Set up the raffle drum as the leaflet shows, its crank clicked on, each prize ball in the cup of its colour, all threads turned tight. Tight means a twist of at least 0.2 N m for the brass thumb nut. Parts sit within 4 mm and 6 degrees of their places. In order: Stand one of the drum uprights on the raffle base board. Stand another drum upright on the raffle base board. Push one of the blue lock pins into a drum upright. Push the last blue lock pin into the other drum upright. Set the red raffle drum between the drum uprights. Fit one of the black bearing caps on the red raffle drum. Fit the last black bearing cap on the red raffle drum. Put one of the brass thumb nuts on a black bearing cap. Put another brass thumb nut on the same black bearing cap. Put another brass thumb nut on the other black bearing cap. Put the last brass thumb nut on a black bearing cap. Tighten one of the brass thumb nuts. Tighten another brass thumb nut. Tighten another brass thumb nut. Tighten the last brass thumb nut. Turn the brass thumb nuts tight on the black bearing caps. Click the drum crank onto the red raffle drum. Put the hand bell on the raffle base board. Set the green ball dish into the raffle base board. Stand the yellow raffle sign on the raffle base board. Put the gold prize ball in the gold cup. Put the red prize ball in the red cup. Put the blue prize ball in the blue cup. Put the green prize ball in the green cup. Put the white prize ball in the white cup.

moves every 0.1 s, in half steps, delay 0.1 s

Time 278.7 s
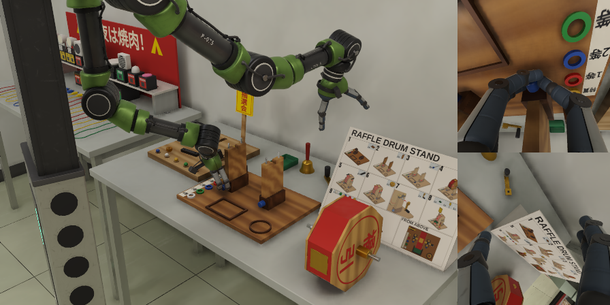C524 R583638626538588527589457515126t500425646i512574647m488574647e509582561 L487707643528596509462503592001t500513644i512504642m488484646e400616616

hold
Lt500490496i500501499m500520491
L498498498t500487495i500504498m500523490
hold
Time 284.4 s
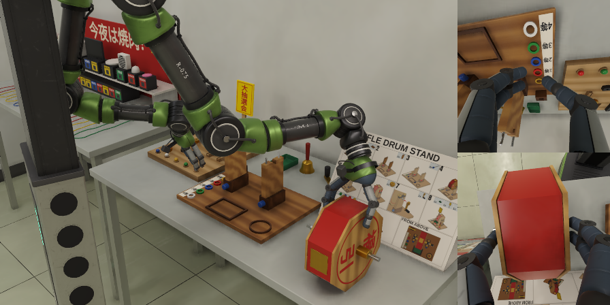C524 R569668532475594477431500573098t500442645i512557646m488557646e489607530 L465685645530594516450501587023t500521645i512481646m488480646e373611614

hold
Rt500505500i500495500m500495500 L498480500
L500458500
Rt500505500i500495500m500495500 L500436500
Rt500505500i500495500m500495500 L498424500
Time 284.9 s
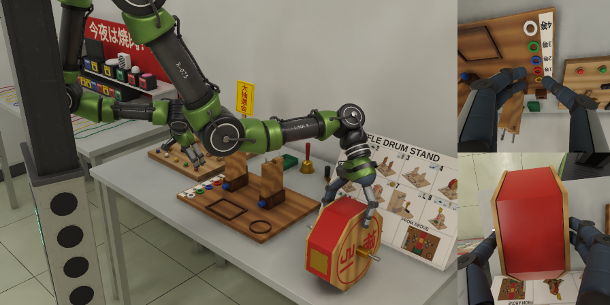C524 R569668532475594477431500573091t500445646i512554647m488554647e489607530 L465682645530594516450501587023t500521645i512481646m488480646e373611614

Rt500505500i500495500m500495500 L498424500
Rt500501500i500495500m500495500 L496432500
Rt500499500i500495500m500495500 L496446498
Rt500510500i500493500m500493500 L496460498
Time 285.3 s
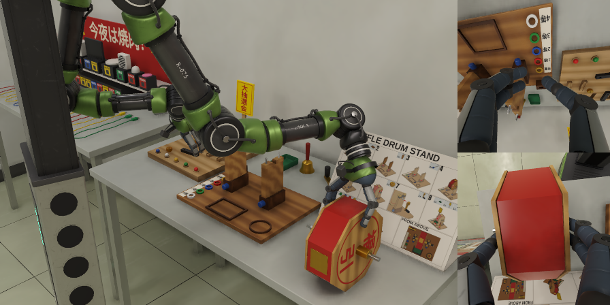C524 R569668532475594477431500573084t500449645i512549646m488549646e489607530 L465670645530594516450501587023t500521645i512481646m488480646e371610614

Rt500531496i500478499m500478499 L498474498
Rt500548487i500465494m500465494
Rt500552484i500460492m500460492
R498496500t500552482i500457490m500457490
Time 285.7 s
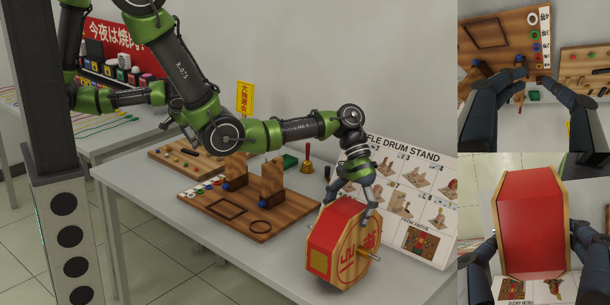C524 R569668532475594477431500573079t500451645i512548646m488548646e489607530 L465665645530594516450501587023t500521645i512481646m488480646e371610614

R498484500t500551483
R498470500
R498448500
R502430502
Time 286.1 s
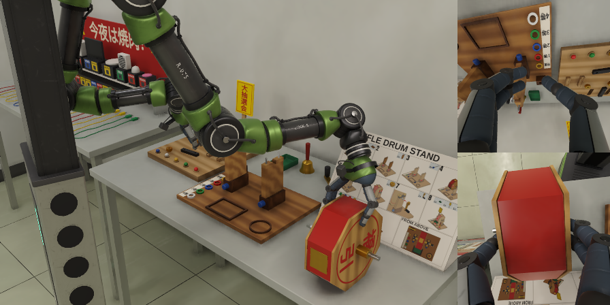C524 R569667532475594477431500573079t500452645i512548646m488548646e489607530 L465665645530594516450501587023t500521645i512481646m488480646e371610614

R515404509502504494500
R529388516505508490500
R546378523509512485500
R554376529509514483500
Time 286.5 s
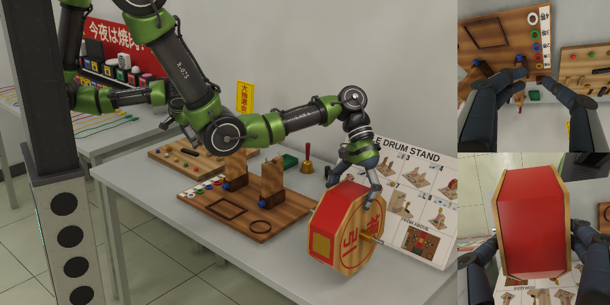C524 R571654533477595478433501574079t500452645i512548646m488548646e490607530 L465665645530594516450501587023t500521645i512481646m488480646e371610614

R560376532509516481500
R562378532509516481500
R560382532511514481500
R556390528511512481500
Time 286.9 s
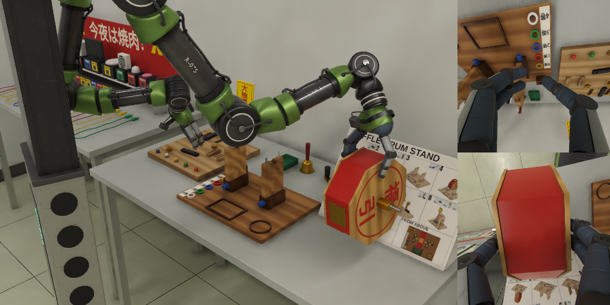C524 R581635538485598485439503579079t500452645i512548646m488548646e499601534 L465665645530594516450501587023t500521645i512481646m488480646e371610614

R548402525509512483500
R541416521507510486500
R531434518505508490500
R523450513505506492500
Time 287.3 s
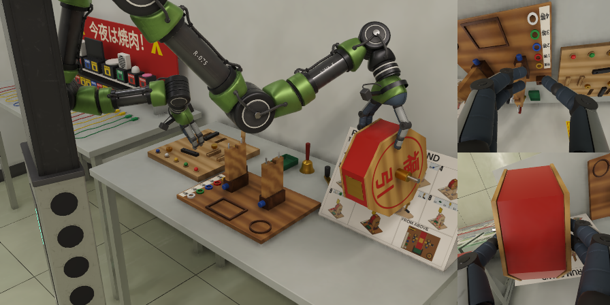C524 R590619543493599491445504584079t500452645i512548646m488548646e507595537 L465665645530594516450501587023t500521645i512481646m488480646e371610614

R512466507
hold
hold
hold
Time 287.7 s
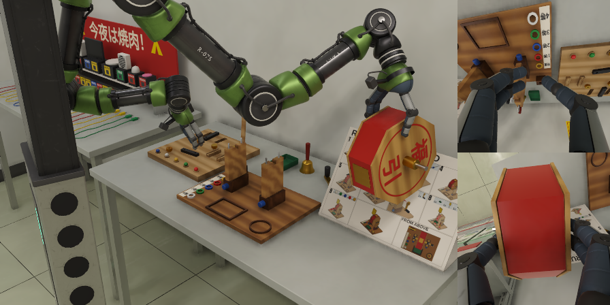C524 R594613545496600493448504585079t500452645i512548646m488548646e511592538 L465665645530594516450501587023t500521645i512481646m488480646e371610614

hold
hold
hold
L496500502
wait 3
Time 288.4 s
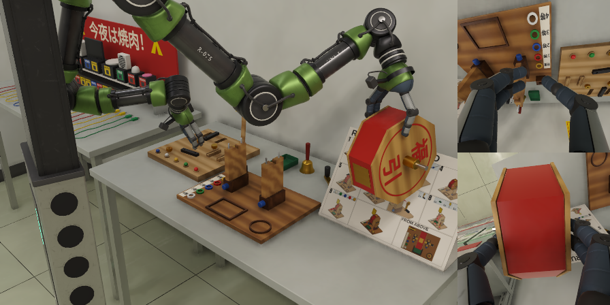C524 R594613545496600493448504585079t500452645i512548646m488548646e511592538 L465665645530594516450501587023t500521645i512481646m488480646e371610614

R496494500
R496502500e502506502 L498506500e502508500
R496514500e502518502 L498520500e502522500
R496532500e502536502 L498538500e502538500
R496546500e500548502 L498552500e502548500
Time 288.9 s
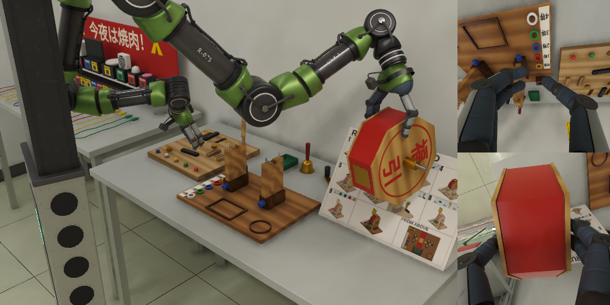C524 R594614545496600493448504585079t500452645i512548646m488548646e511593538 L465666645530594516450501587023t500521645i512481646m488480646e371611614

R496558500e500554500 L496562500e502554500
R496554500e500554500 L496562500e502554500
R496550500e502552502 L496558498e500554500
R496546500e502550502 L496552498e502554500
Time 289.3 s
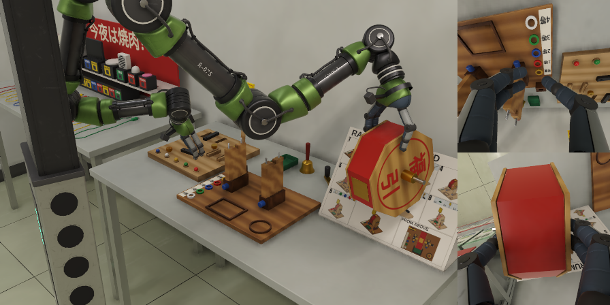C524 R593624545496600493448504585079t500452645i512548646m488548646e510601537 L465676645530594516450501587023t500521645i512481646m488480646e371619614

R496544500e502550502 L498550500e502554500
R498544500e504550502 L498550500e502554500
R498544500e504550502 L498552500e502554500
R498546500e502550502 L498552500e502554500
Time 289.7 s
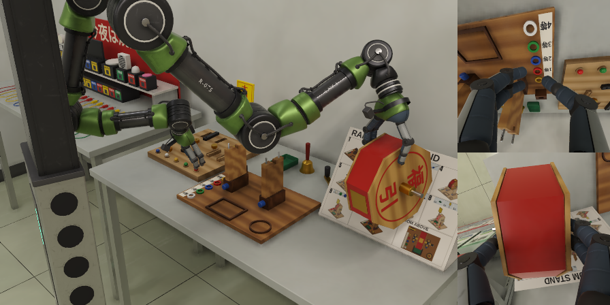C524 R593633545496600493448504585079t500452645i512548646m488548646e510610537 L465685645530594516450501587023t500521645i512481646m488480646e371628614

R496546500e502550502 L498552500e502554500
R496542500e502550502 L498548500e502554500
R496534500e506548502 L496540500e500554500
R496518500e504534502 L496524500e500540500
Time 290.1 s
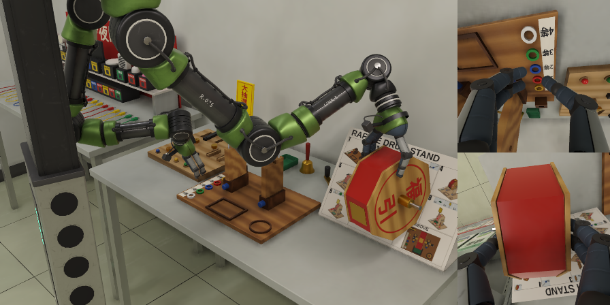C524 R593642545496600493448504585079t500452645i512548646m488548646e510619537 L465694645530594516450501587023t500521645i512481646m488480646e371637614

hold
hold
hold
R514474493491492509500
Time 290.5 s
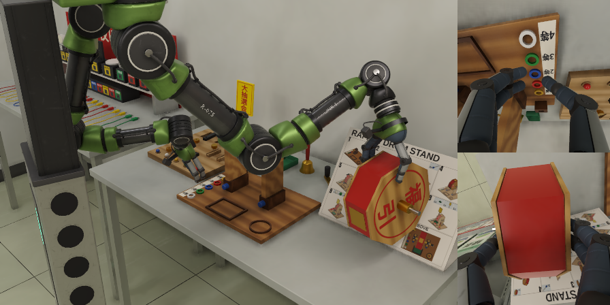C524 R593645545496600493448504585079t500452645i512548646m488548646e511623538 L465696645530594516450501587023t500521645i512481646m488480646e371642614

R533452486483486517500
R555418482477480524500
R567396482478482528500
R571378485481486523500
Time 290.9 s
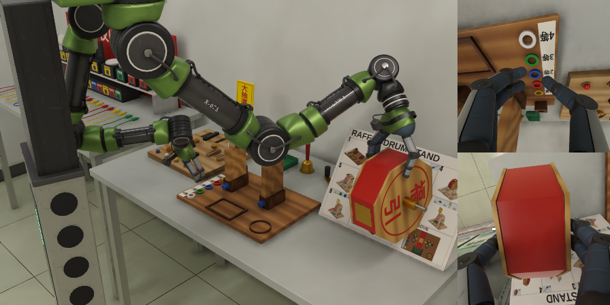C524 R598639543489598486442505581079t500452645i512548646m488548646e517617540 L465697645530594516450501587023t500521645i512481646m488480646e371642614

R570368491489494517500
R564364504501504508500
R561364518512516499500
R559376540527534488500
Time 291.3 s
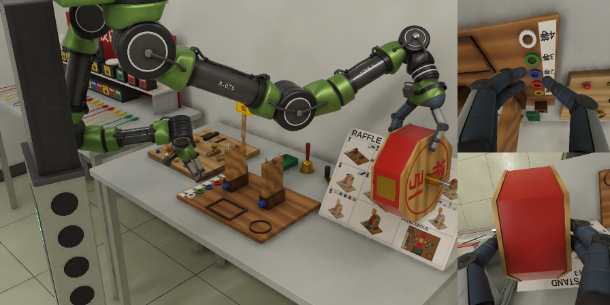C524 R610620541478595477438504578079t500452645i512548646m488548646e532594543 L465697645530594516450501587023t500521645i512481646m488480646e371642614

R554392561539548477500
R545416577546560473500
R538436586548568473500
R532454588548572475500
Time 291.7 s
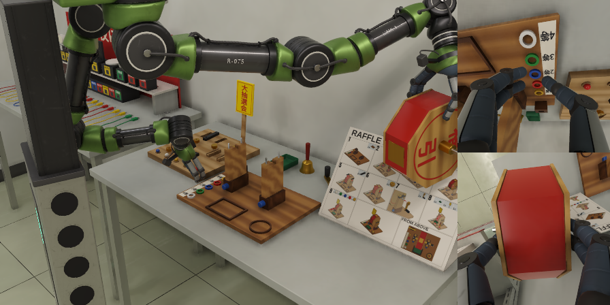C524 R620603550484599500457493590079t500452645i512548646m488548646e541569543 L465697645530594516450501587023t500521645i512481646m488480646e370642614

R528466590549574479500
R524476589547576481500
R522480589545578485500
R520484587543580489500
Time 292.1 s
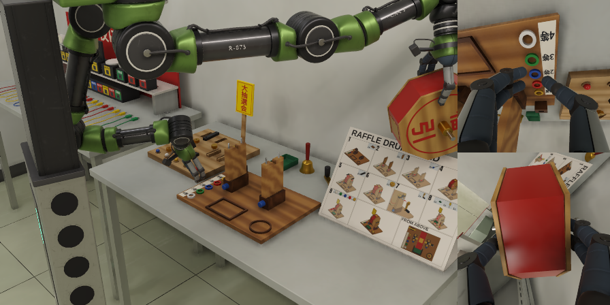C524 R626597566502596529494471596079t500452645i512548646m488548646e542556543 L465697645530594516450501587023t500521645i512481646m488480646e370642614

R515484583542582493500
R511486579540582499500
R509488578538582502500
R505490576535582508500
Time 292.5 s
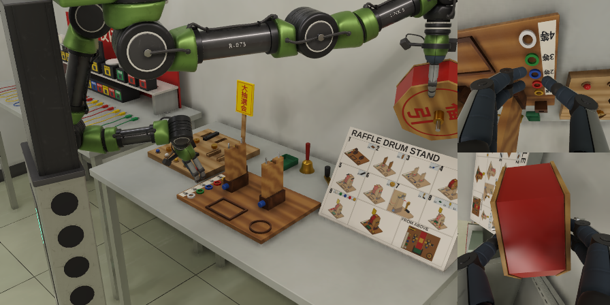C524 R630596581523587544535450579079t500452645i512548646m488548646e541555545 L465697645530594516450501587023t500521645i512481646m488480646e370642614

R499492574533584510500
R493492573533584516500
R485494573531582518500
R475494576530582524500
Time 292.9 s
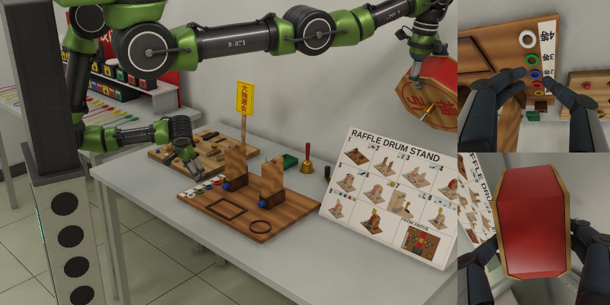C524 R632595593540580545569442544079t500452645i512548646m488548646e540555548 L465697645530594516450501587023t500521645i512481646m488480646e370642614

R465494578528580528500
R449494585526580532500
R438490590524576536500
R420490597523572539500
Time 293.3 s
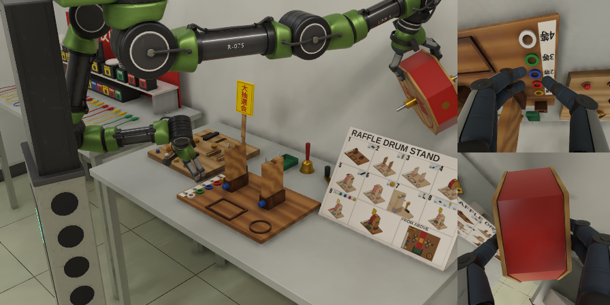C524 R628595606546581537587451498079t500452645i512548646m488548646e538559553 L465697645530594516450501587023t500521645i512481646m488480646e370642614

R406488600521566541500
R394488599519558541500
R386486596517550539500
R382486588514540535500
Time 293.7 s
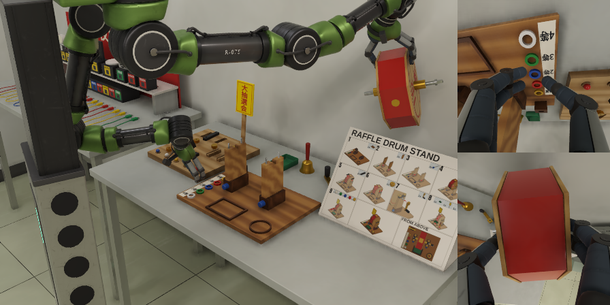C524 R614594623539587529587475458079t500452645i512548646m488548646e534567561 L465697645530594516450501587023t500521645i512481646m488480646e370642614

R377488582512534531500
R373492575510528527500
R368496569510522523500
R366502559507518522500
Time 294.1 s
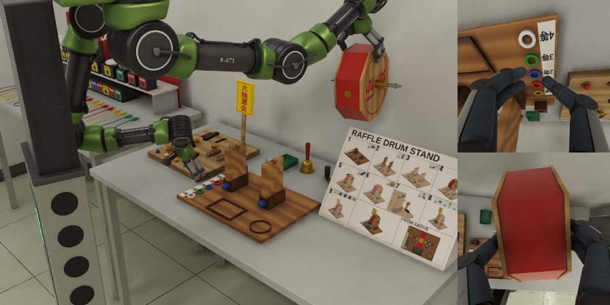C524 R594593637528592528579495439078t500452645i512548646m488548646e527578567 L465697645530594516450501587023t500521645i512481646m488480646e370642614

R361506551505516518500
R360514541505512516500
R358522531505510512500
R359530521503508508500
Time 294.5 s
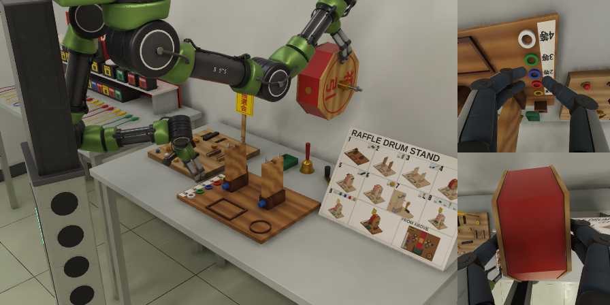C524 R572595647521593529572505431078t500452645i512548646m488548646e517592572 L465697645530594516450501587023t500521645i512481646m488480646e370642614

R358538511502506506500
R362548499500504502500
R365558489
R372566478498502498500
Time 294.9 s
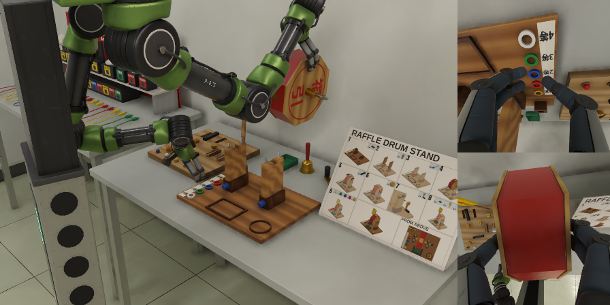C524 R549602650519594529569509428078t500452645i512548646m488548646e505607573 L465697645530594516450501587023t500521645i512481646m488480646e371642614

R378574470498502496500
R387582461496502494500
R397590455494500494500
R411596452494500494500
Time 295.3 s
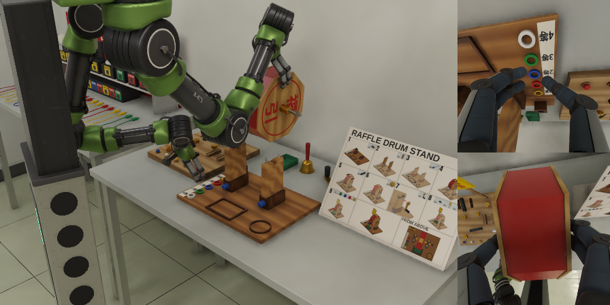C524 R528615646521594528568506427079t500452645i512548646m488548646e490623568 L465697645530594516450502587023t500521645i512481646m488480646e371642614

R425598455494500494500
R445594463494500494500
R464586472
R481570483498498498500
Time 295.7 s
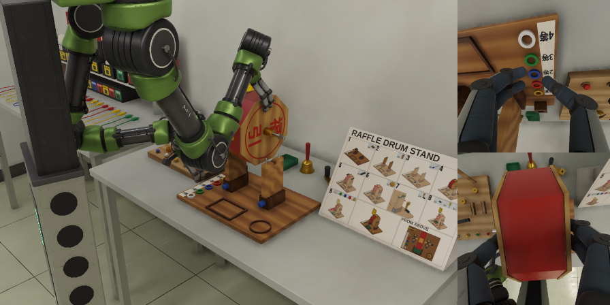C524 R515632639524594524568501427079t500452645i512548646m488548646e477635557 L465697645530594516450501587023t500521645i512481646m488480646e371642614

R491552491
R496528494
R498510496
R498500496
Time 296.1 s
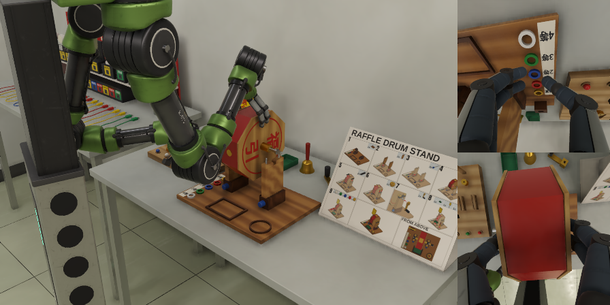C524 R513642637525594523569500428079t500452645i512548646m488548646e473638551 L465697645530594516450501587023t500521645i512481646m488480646e371642614

hold
hold
hold
hold
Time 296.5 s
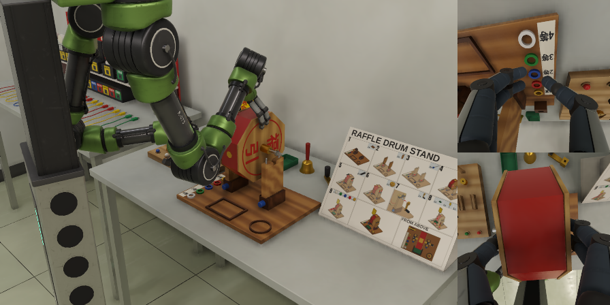C524 R513643637525594523569500428079t500452645i512548646m488548646e473639551 L465697645530594516450501587023t500521645i512481646m488480646e371642614

hold
R498492496
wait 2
R500502496
R500512494
R500520494498500498500
R498520494
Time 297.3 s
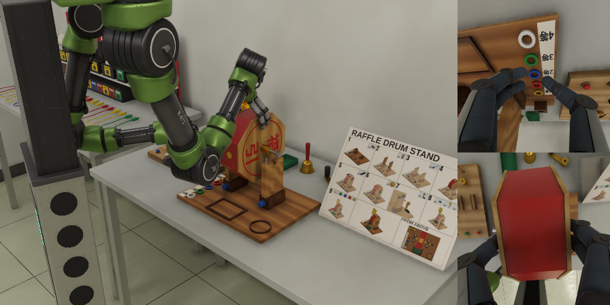C524 R514644637525594524569500428079t500452645i512548646m488548646e473639550 L465697645530594516450501587023t500521645i512481646m488480646e371642614

R496518496
R496514498
R498506498
hold
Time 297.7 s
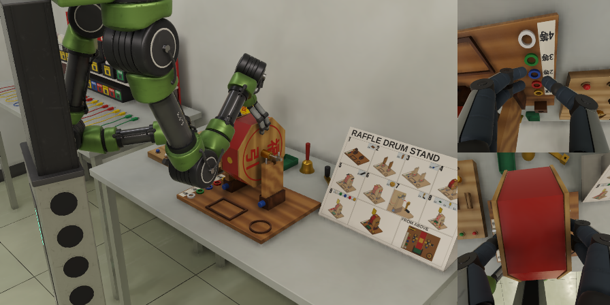C524 R513648637526594522569499428079t500452645i512548646m488548646e471640549 L465697645530594516450501587023t500521645i512481646m488480646e371642614

hold
hold
R498498496
R498502496
R498506496
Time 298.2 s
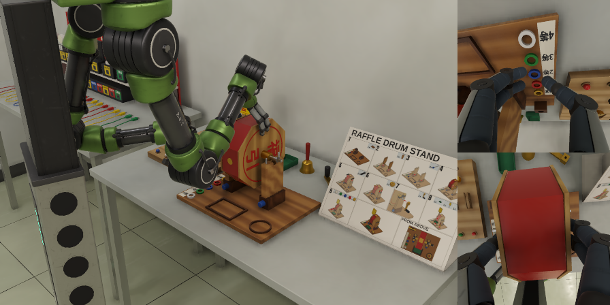C524 R514649637526594523569499428079t500452645i512548646m488548646e471640549 L465697645530594516450501587023t500521645i512481646m488480646e371642614

R498508496
R498508498
R498508498
R498508498
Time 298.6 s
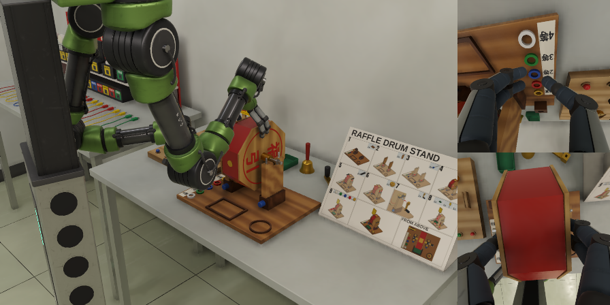C524 R514651637526594522569498428079t500452645i512548646m488548646e471640548 L465697645530594516450501587023t500521645i512481646m488480646e371642614

R498510496
R498508496
R498504496
hold
